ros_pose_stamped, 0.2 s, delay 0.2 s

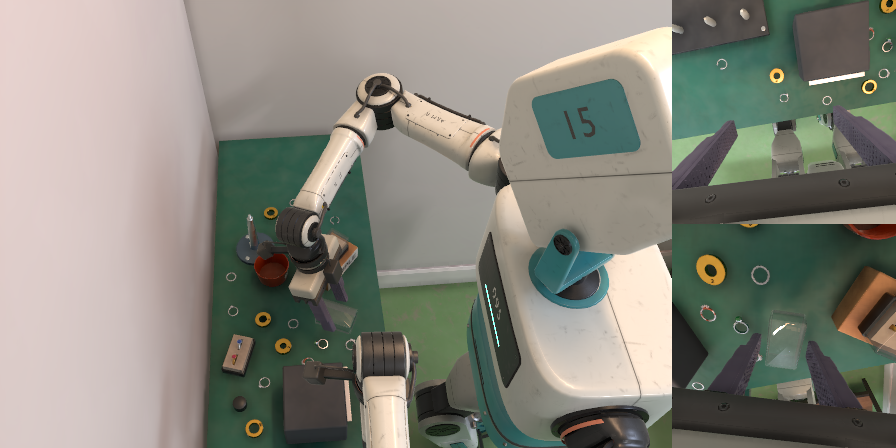R 366 -187 37, -24 10 -97, -39 -92 0, 60. L 321 99 182, 0 0 -100, 0 -100 0, 128. Base. Camera 391 417 1145, -3 -59 -80, -100 5 0
right_pose: {position: {x: 0.3658, y: -0.1875, z: 0.0365}, orientation: {x: -0.971, y: 0.199, z: 0.127, w: 0.026}}
right_gripper: {position: 0.0602}
left_pose: {position: {x: 0.3206, y: 0.0994, z: 0.1817}, orientation: {x: -1.000, y: 0.000, z: 0.000, w: 0.000}}
left_gripper: {position: 0.1280}
base: {forward: 0.0000, left: 0.0000, turn_left: 0.000}

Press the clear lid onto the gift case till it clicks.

right_pose: {position: {x: 0.3661, y: -0.1883, z: 0.0241}, orientation: {x: -0.972, y: 0.195, z: 0.127, w: 0.025}}
left_pose: {position: {x: 0.3206, y: 0.0993, z: 0.1817}, orientation: {x: -1.000, y: 0.000, z: 0.000, w: 0.000}}
